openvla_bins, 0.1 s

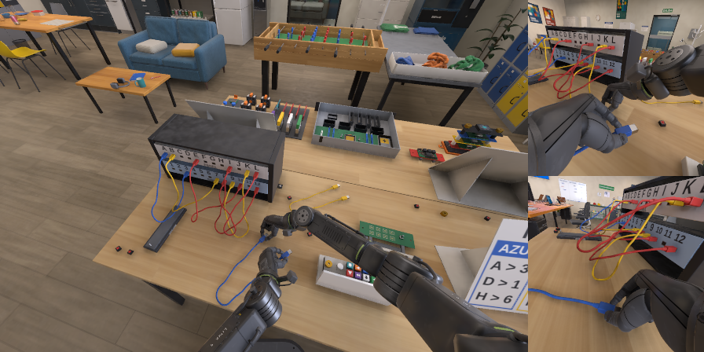R 2 222 773, -41 82 41, -64 -57 52, 4, tips 13 27 104, 13 48 105, 5 38 53, -9 35 47, -18 35 43. L 61 255 665, 61 19 77, 53 63 -57, 3, tips 13 -28 104, 13 -50 105, 5 -37 53, -9 -36 47, -18 -35 43. Base. Head 0 48. Camera 743, 0 -67 -75

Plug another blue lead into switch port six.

131 123 125 128 129 129 0 128 128 128 128 128 128 128 128 128 128 128 128 128 128 128 125 122 122 130 130 126 0 128 128 128 128 128 128 128 128 128 128 128 128 128 128 128 128 128 128 128 128
